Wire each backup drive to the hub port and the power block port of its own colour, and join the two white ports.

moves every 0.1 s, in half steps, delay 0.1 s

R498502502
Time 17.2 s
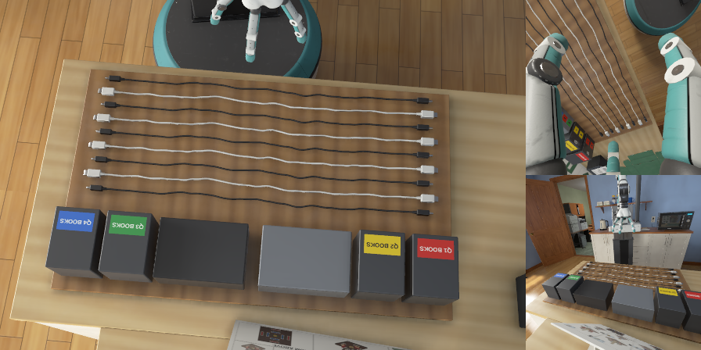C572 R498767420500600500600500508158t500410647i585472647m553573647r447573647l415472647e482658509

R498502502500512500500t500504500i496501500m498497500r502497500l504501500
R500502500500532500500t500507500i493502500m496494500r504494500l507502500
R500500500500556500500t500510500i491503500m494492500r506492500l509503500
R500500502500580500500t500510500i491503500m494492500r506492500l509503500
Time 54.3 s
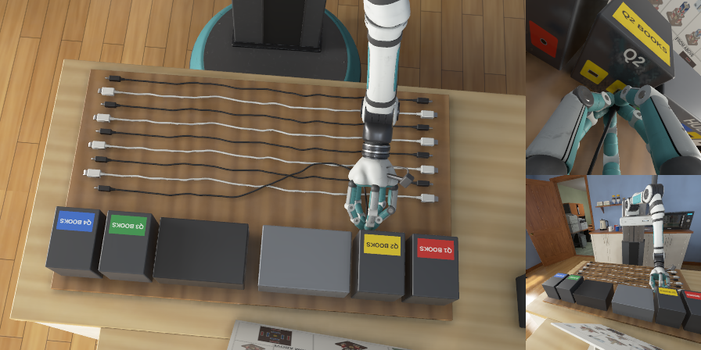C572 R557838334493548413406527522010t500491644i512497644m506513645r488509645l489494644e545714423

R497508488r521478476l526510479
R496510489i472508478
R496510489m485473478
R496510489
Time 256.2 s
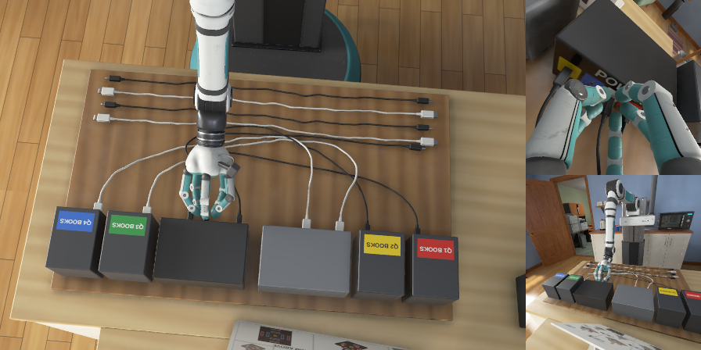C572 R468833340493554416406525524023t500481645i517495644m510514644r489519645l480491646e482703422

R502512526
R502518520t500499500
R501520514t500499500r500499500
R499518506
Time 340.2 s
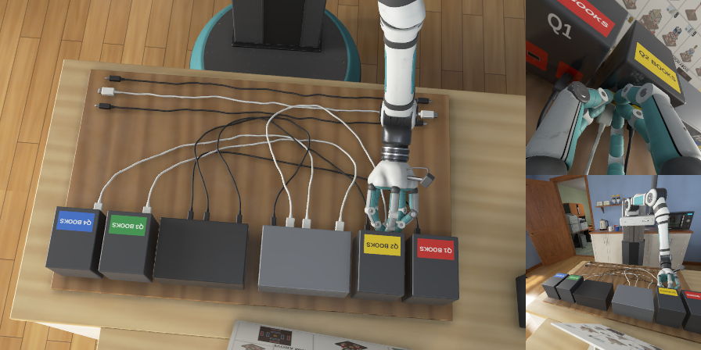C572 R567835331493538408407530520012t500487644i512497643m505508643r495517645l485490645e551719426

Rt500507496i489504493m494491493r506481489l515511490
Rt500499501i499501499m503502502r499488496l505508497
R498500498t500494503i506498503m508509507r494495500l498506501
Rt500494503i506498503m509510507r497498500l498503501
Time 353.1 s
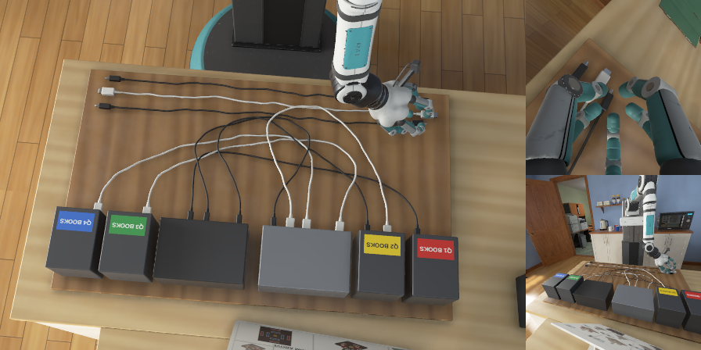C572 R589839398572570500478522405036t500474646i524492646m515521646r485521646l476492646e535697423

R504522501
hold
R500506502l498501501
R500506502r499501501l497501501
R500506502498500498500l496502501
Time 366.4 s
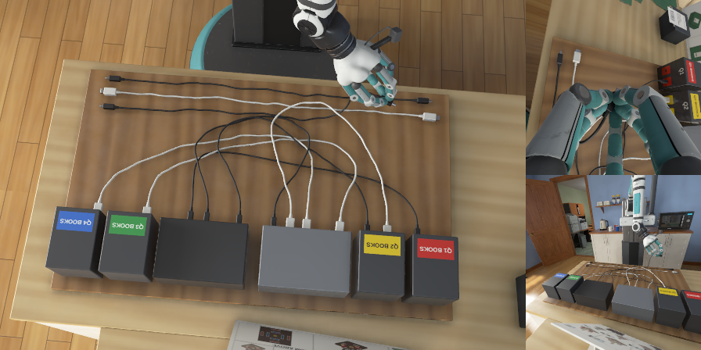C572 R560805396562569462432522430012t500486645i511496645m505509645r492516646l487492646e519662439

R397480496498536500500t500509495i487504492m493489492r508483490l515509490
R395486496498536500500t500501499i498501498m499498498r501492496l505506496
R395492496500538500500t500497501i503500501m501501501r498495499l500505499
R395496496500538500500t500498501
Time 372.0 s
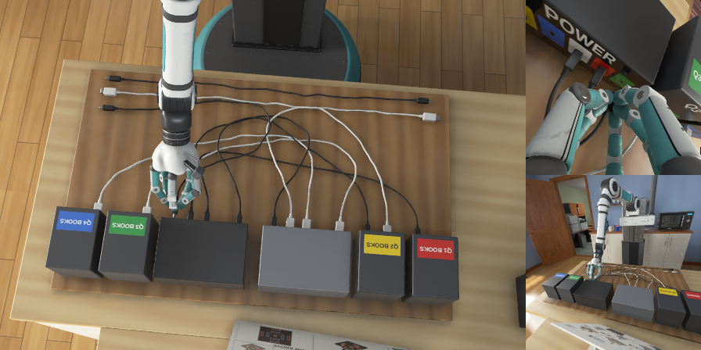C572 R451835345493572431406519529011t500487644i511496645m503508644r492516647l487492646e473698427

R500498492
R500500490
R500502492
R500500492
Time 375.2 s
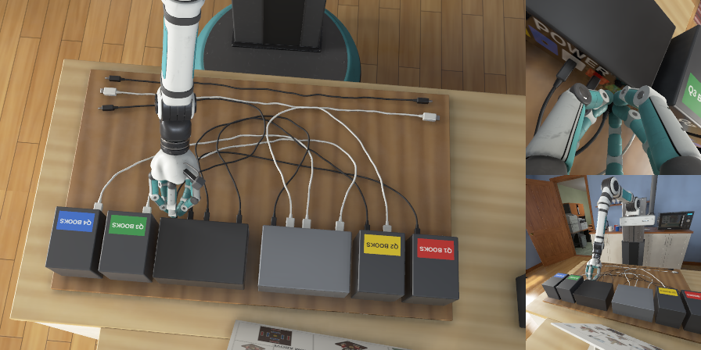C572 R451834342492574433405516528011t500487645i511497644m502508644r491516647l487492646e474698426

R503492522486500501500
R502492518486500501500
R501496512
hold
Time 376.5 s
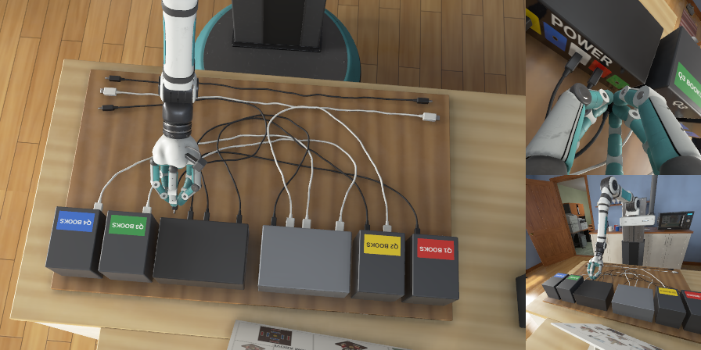C572 R451832347492566425405518527010t500487645i511497645m502508644r491516647l487492646e472696428

R490518529505518495500
R490528522507522494500
R495536515507522494500
R499536506505520495500
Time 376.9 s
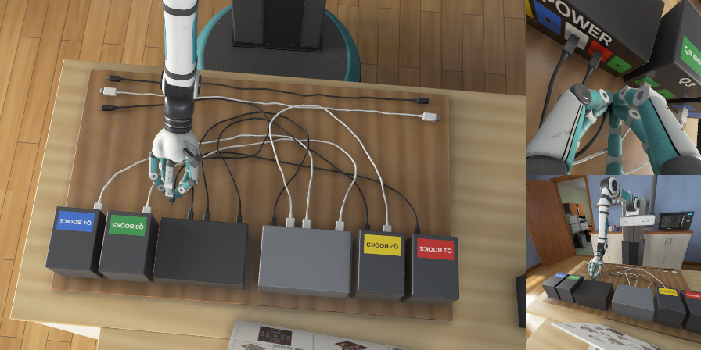C572 R449836352486569429409520537010t500487645i511497645m502508644r491516647l487492646e472697427

R501534504505516495500
R500526502t500503499i496501498m499498499r504490495l506505496
R500518502t500508496i489503493m495492494r508484490l514508491
R500508500t500512493i483505489m492487490r512480486l519510487
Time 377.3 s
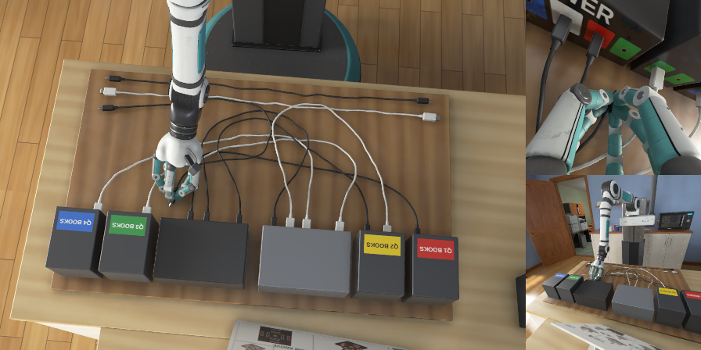C572 R448843353481572433415522548010t500487645i511497644m502508644r492516647l487492646e474702425

hold
Rm493488490
hold
R500504502500500500500t500509495i486504491m493488491r510482488l517510488
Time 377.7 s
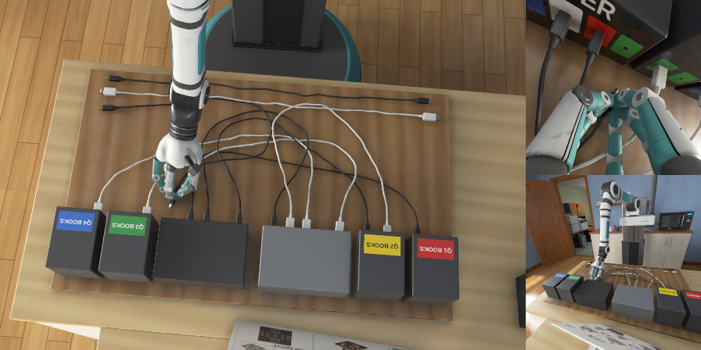C572 R448844353480572433415522548005t500490643i509498643m502507643r493514646l489491645e474703425

R500502502t500503498i493502495m498494495r505488492l511507493
R500498502t500491501i506497500m506506501r497499498l497503498
Rt500484503i516494503m513514504r491507501l487499501
R500496500t500485503i516495503m513515504r490508501l486499501
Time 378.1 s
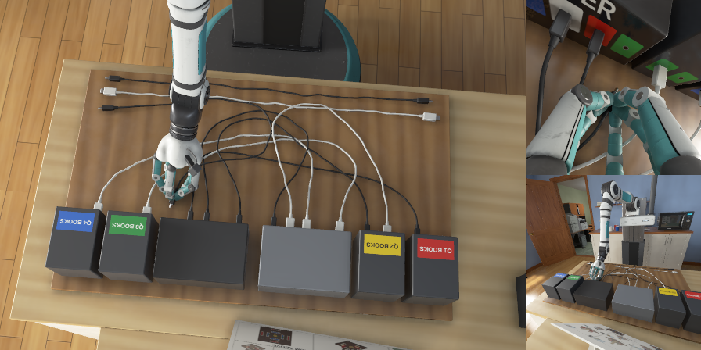C572 R448843353480572433415521548008t500488644i510497643m503507642r493515646l488491645e474703425

R500496500m509511503r491508501l486500502
R500496502r494506501l489501501
R500496502r495505501l492501501
R500492502
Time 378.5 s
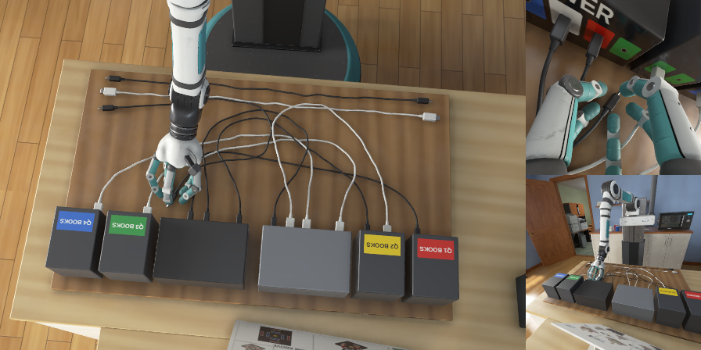C572 R448842353480572433415521548037t500473647i525492646m515521646r484522646l474491646e474702425

R501480504
R501468506l498500501
R503466516498500500500r500499500l503500500
R508470527r502498500l505500500
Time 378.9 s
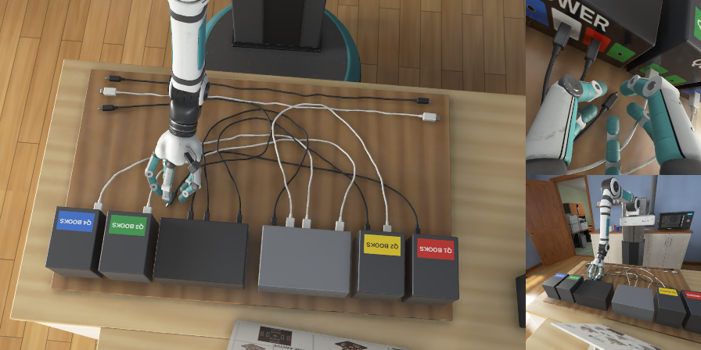C572 R448838353480572433415521548041t500473647i526492646m516522646r481525647l469492647e474698426

R513478542498500500500r503497500
R516484554498500500500
R516490556
R512494548498500500500l501500500
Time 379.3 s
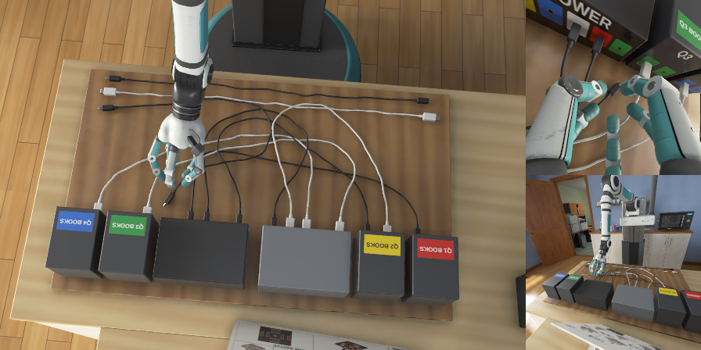C572 R451833362480571432415522548039t500473647i526492646m516522646r483522647l473492647e474691428

R510498539
R508498527498500500500
R503498514
hold
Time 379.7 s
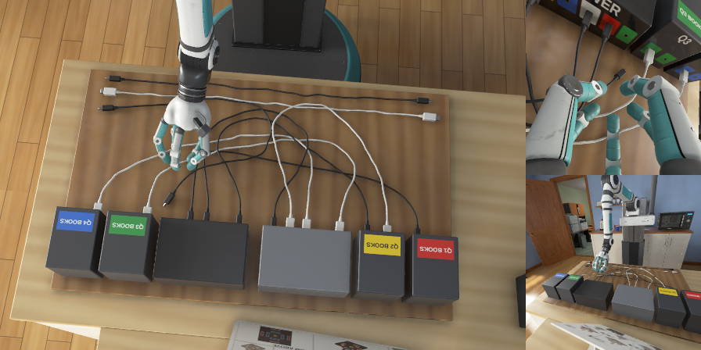C572 R453832370480570431415522547038t500473647i526492646m516522646r484522647l474492647e474688430

hold
hold
R497506486500510500500
R492508471500522500500
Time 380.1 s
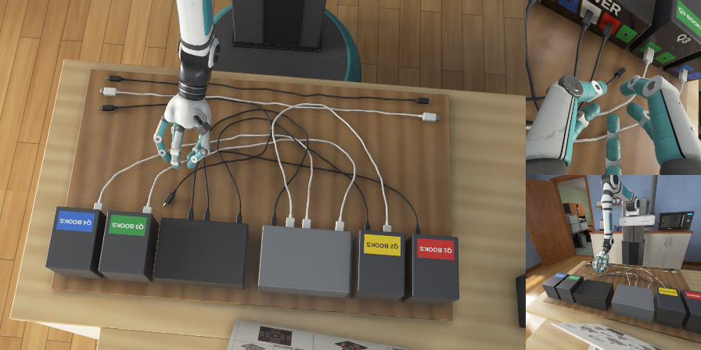C572 R453831370480570431415522547038t500473647i526492646m516522646r484522647l474492647e474688430

R490510463500528502500
R487512460500532502500
R487512458500534500500
R487512458498532500500
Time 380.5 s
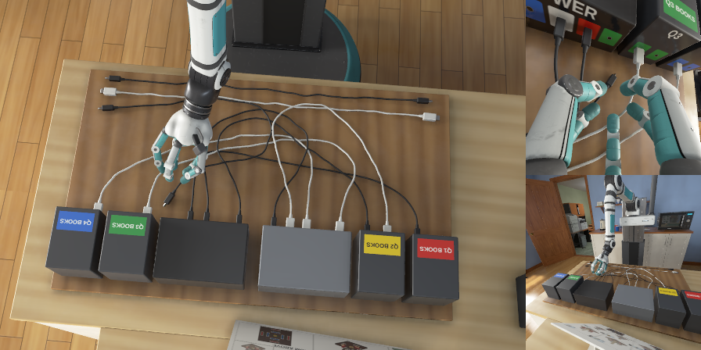C572 R450834362465570437427522565038t500473647i526492646m516522646r484522647l474492647e480692426

R488518462498522500500
R488524464500512500500
R490530473
R492532483
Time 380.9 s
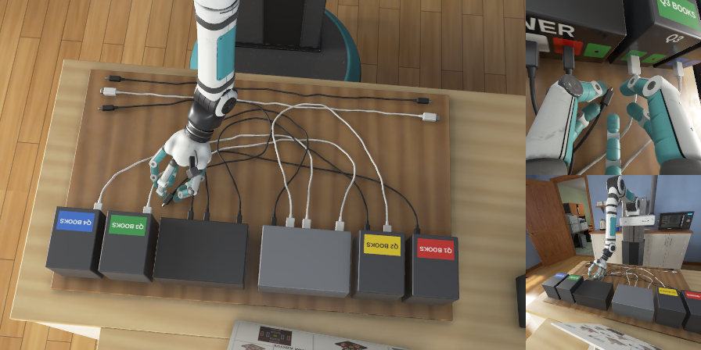C572 R447838353456569443437522575038t500473647i526492646m516522646r484522647l474492647e484698422

R494528493
R496522499
R498512500
hold
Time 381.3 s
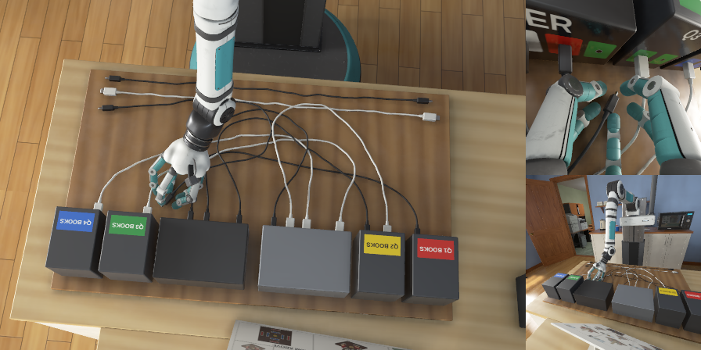C572 R446843352456569443437522575037t500473647i526492646m516522646r486521646l477491646e484704421

Rl497500501
Rr497502501l496500501
hold
R498500502r496502502l495501501
R497498503r496503502
R495500503l495501501
R497504503r497503501
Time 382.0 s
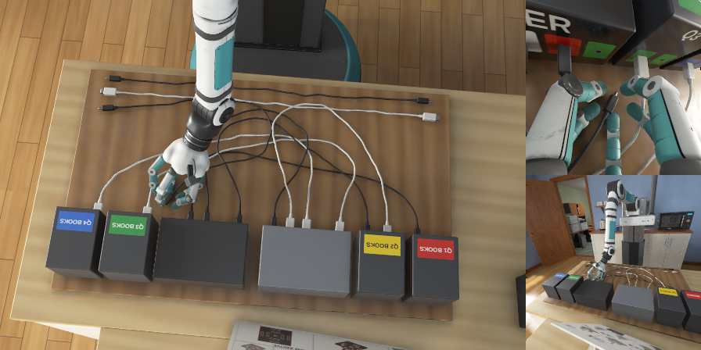C572 R446842352457570443437522575037t500473647i526492646m516522646r484521647l475492646e483704421

R497506503
R498508502
R498508502
Rl497501502
Rr497503502
Rr497504502
Rt500502500i499500500m499499500r499501501l498501501
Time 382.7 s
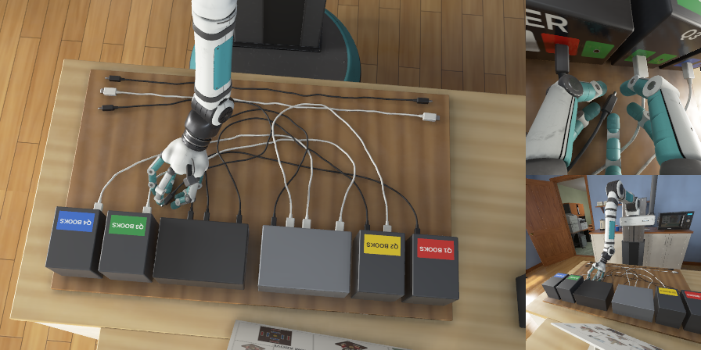C572 R446842352457570443437522575037t500473647i526492646m516522646r485521646l475492646e483704421

R498510502t500506500i495501500m497496500r502497501l503502501
Rt500509499i492502500m495493500r504494500l506503500
R498510502t500511500i490503500m494491500r505492501l508504501
R498510500t500505500i490503500m495494500
R498508500t500505500i495502500m497496500r497501500l497501500
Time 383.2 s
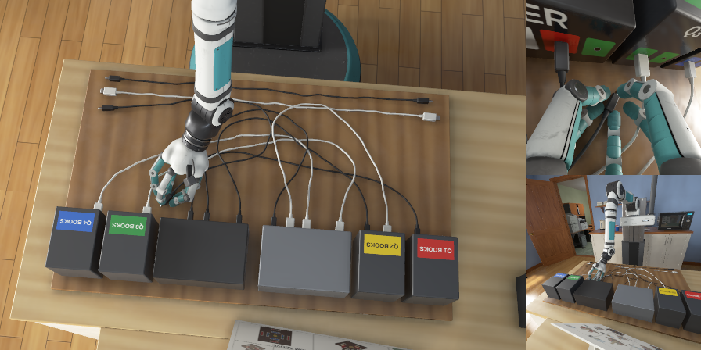C572 R446844352457570443437522575022t500482647i519493647m512516647r490516646l482493646e483705421

R498508500t500502499i498501499m499498499r499497499l501503499
Rt500506497i494502496m496494496r502492496l506505496
R500506502t500509495i488504492m492489492r507486493l513508493
Rt500513492i482506488m488485488r510481488l519510488
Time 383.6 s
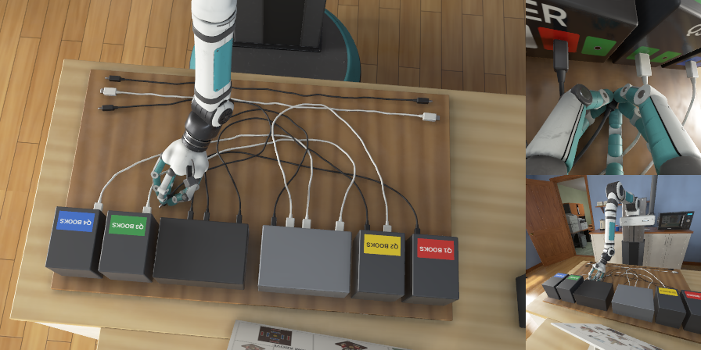C572 R445844352457570443437522575013t500487646i513496646m508511646r493515646l486492646e483706421

Rm489486489
Ri487504491
hold
R498500502
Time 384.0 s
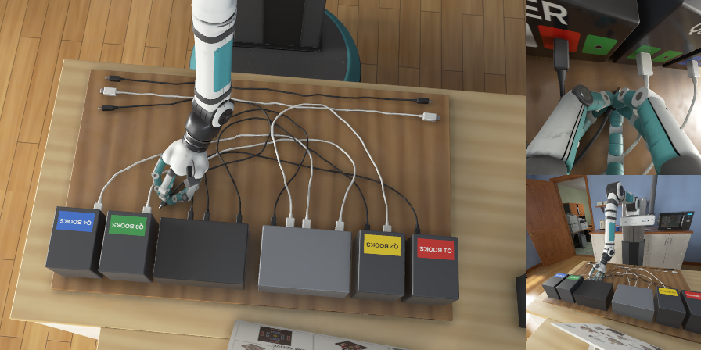C572 R446845352457570443437522575009t500489644i508497642m507509644r496513645l488492645e483706421

R498492502498492502500
R498484502497482503500
R498480502495474503500
R497480503494466501500
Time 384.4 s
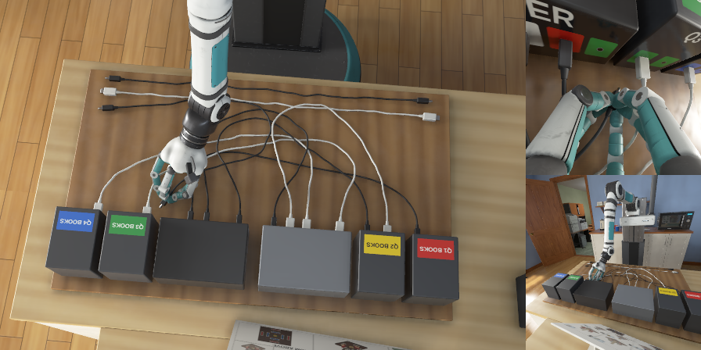C572 R445842352461568438431522569009t500489644i508497642m507509644r496513645l488492645e481704421

R499482504494464501500
R501482504494464501500
R507482503494462501500
R507484503492462502500
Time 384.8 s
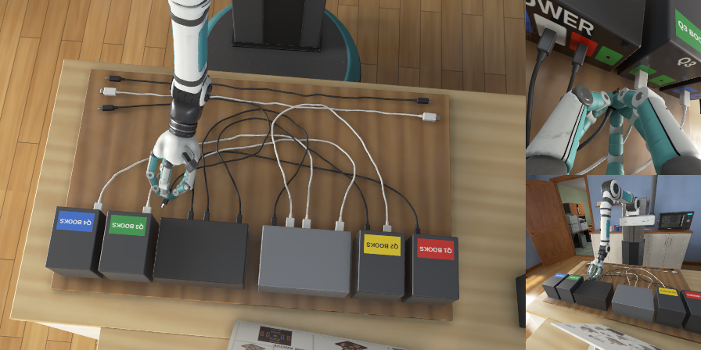C572 R446838352477565427415523547009t500489644i508497642m507509644r496513645l488492645e474701425

R511486504492466500500
R515488503494470499500
R518488496498482498500
R518492490
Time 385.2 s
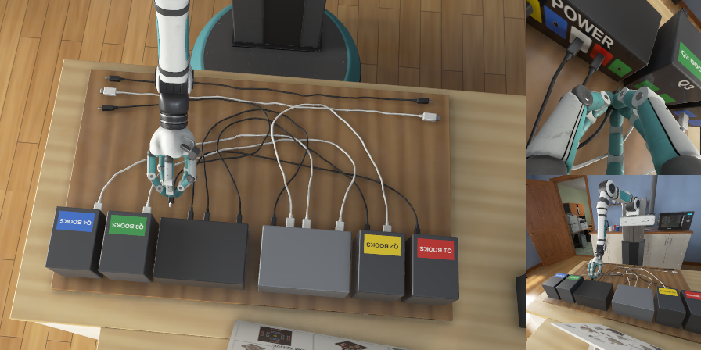C572 R449835352495561421406525525009t500489644i508498642m507509644r496513645l488492645e468700429

R513498483
R504504479
R499506486
hold
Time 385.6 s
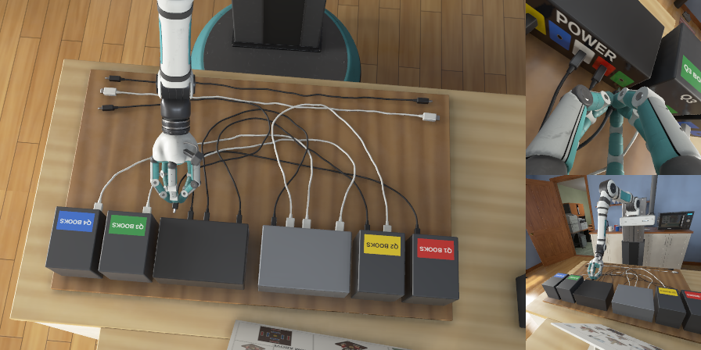C572 R451834348496561421406525524009t500489644i508498642m507509644r496513645l488492645e469700428

hold
R500500502
R500500500498498500500
R500506498495498503500
R497512495489496504500
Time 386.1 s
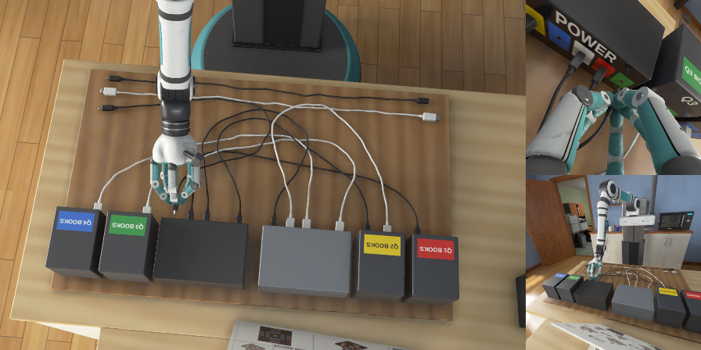C572 R451834347496561421406525523009t500489644i508498642m507509644r496513645l488492645e469701428

R498514492487496505500
R496512493487496505500
R498506490
R498504492496498501500
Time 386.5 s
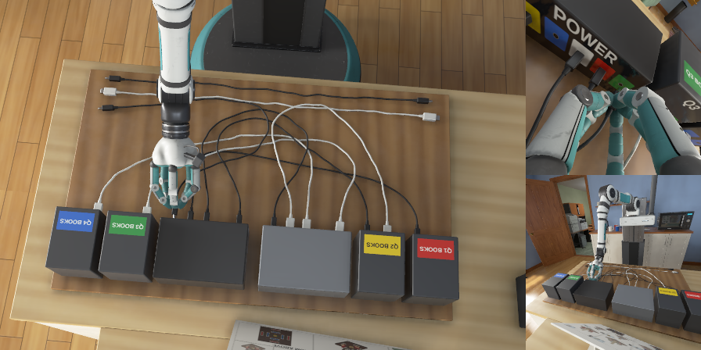C572 R451837346497554416405524519009t500489644i508498642m507509644r496513645l488492645e468707427

R500500492
R500500492
R500500492
R498500492
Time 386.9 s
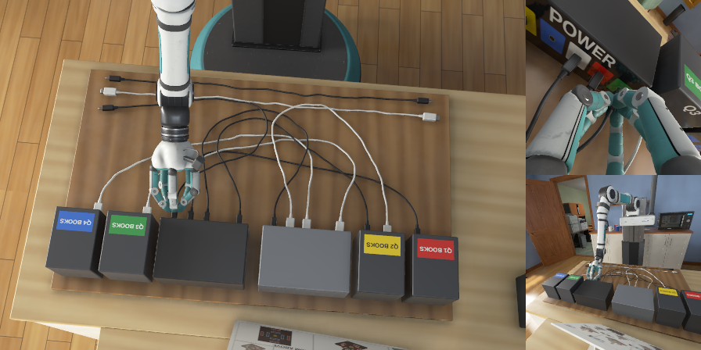C572 R451837344497553415405524518008t500489644i508498642m507509644r496513645l488492645e468708426

R500500490
R499500488
R499500488
R499500486
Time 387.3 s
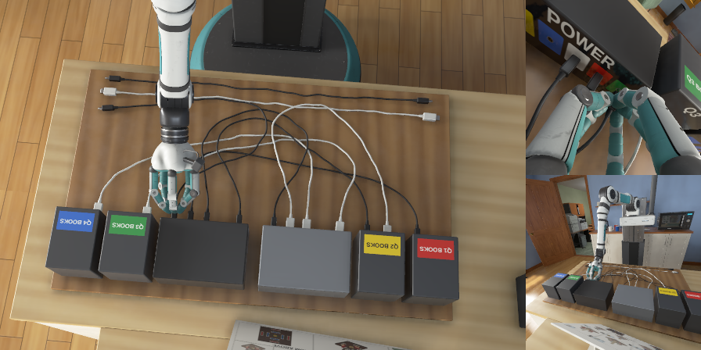C572 R450837343497553415405524518008t500489644i508498642m507509644r495513645l488492645e468708426

hold
R499500488
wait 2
Rt500517489i481506485m485480482r513475481l524513481
Rt500519487i478507482m483477478r515473477l527514478
R499500486t500519486i478507481r515472476l528514477
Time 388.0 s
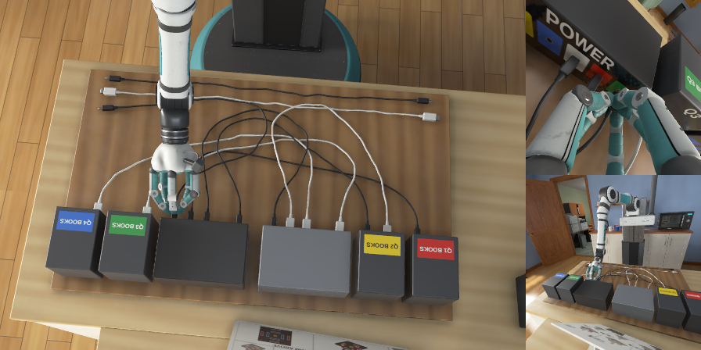C572 R450837342497553415405524518008t500490644i507498642m507509644r496513645l488492645e468709426

R499500484m483477478
R498498482
R498498482
R500498480
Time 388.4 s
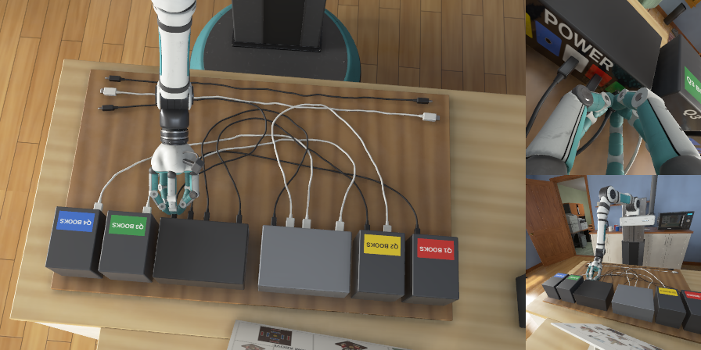C572 R450837342497553416405524518007t500491643i506499641m506509644r496513645l489492644e468709426

hold
R498498480
hold
hold
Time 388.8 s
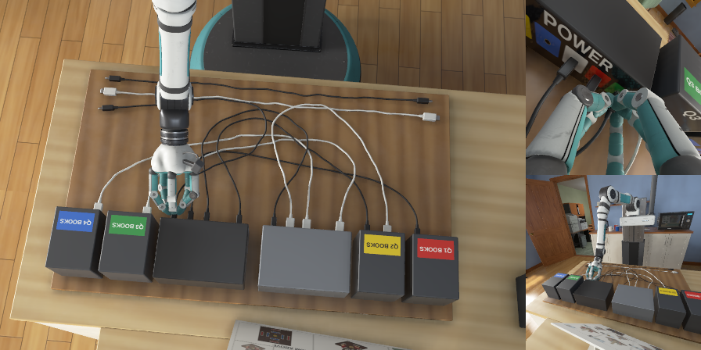C572 R450837342497554416405524519007t500491643i506499641m506509644r496513645l489492644e469709426

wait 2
R498500480
R497500478
R497498478i479506483
hold
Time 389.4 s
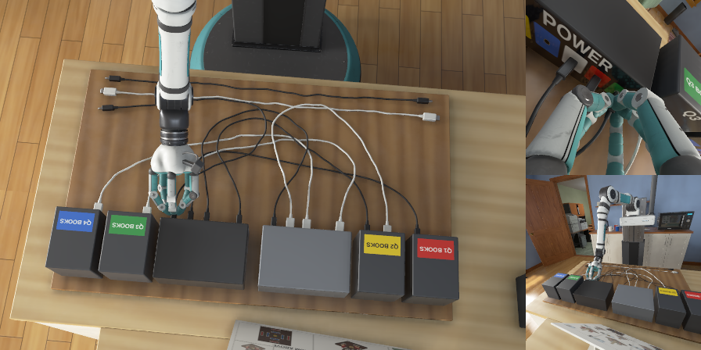C572 R450837342497554416405524518007t500491643i506499641m506509643r496513645l489492644e468709426

hold
R499500488t500518488i480506483m484477479r515473477l526513478
R498500492t500510493i488503491m490485487r510481485l518510486
R499500494t500495500i506497501m501500498r499496497l500504497
R499500496t500484503i518493506m509511503r490508502l487499502
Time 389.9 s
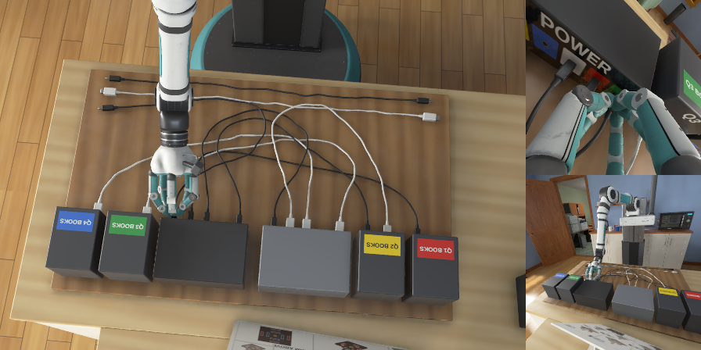C572 R450837341497553415405524518007t500491643i505499641m506509644r496513645l489492644e469709426

R500500502t500484503i519494505m509512503r489509502l485499502
R502502508r488509502l485499503
R501502514r494505501l488500502
R502498518i504499501r498501500
